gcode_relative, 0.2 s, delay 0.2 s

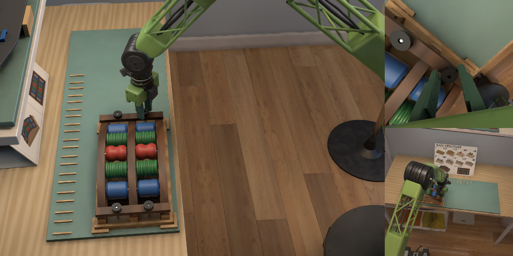R 926 -50 859, 0 0 -100, -38 -92 0, 33. Base. Camera 646 1050 2001, 8 -68 -73, -99 -13 1

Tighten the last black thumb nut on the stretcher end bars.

G4 P0
